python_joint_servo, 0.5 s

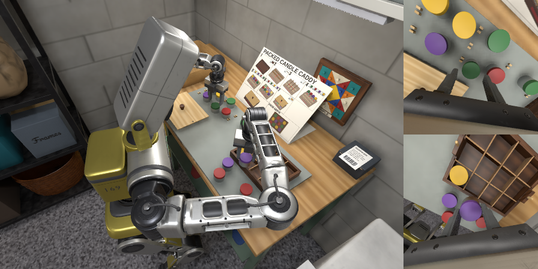R joints 97 16 -87 98 -82 95 19, 397 -6 124, -1 0 -100, 89 -45 0, 46. L joints 116 78 -115 107 -85 89 -114, 390 395 85, 1 0 -100, 62 -79 0, 58. Torso joints 357. Base. Camera 117 -467 818, 15 65 -74, 97 -23 -1
right.servo_j([1.695, 0.286, -1.513, 1.707, -1.434, 1.650, 0.324])
right.gripper.move(0.046)
left.servo_j([2.027, 1.365, -2.011, 1.866, -1.489, 1.547, -1.994])
left.gripper.move(0.058)
torso.move(0.357)
base.move(0.000, 0.000, 0.000)

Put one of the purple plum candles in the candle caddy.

right.servo_j([1.678, 0.184, -1.533, 1.496, -1.469, 1.638, 0.211])
right.gripper.move(0.036)
